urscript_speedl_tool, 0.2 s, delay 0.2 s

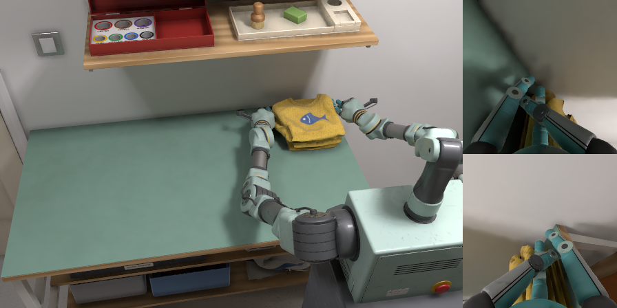R 428 1150 1475, -35 22 91, -11 96 -27, 30, tips 0 33 130, 13 13 155, -16 8 155. L 134 1150 1417, 9 23 97, -14 -96 25, 30, tips 0 -34 130, 13 -12 155, -15 -8 155. Base. Camera 1993, 1 70 71, 100 -1 0

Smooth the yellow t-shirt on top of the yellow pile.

speedl(in_tool([-0.020, 0.000, 0.004, 0.00, 0.00, 0.00]), a=5) # right
rq_move(201) # right
set_thumb([0.000, 0.000, 0.000]) # right
set_index([0.000, 0.000, 0.000]) # right
set_middle([0.000, 0.000, 0.000]) # right
speedl(in_tool([-0.025, 0.004, 0.002, 0.00, 0.00, 0.00]), a=5) # left
rq_move(203) # left
set_thumb([0.000, 0.000, 0.000]) # left
set_index([0.000, 0.000, 0.000]) # left
set_middle([0.000, 0.000, 0.000]) # left
set_base([0.000, 0.000, 0.00])
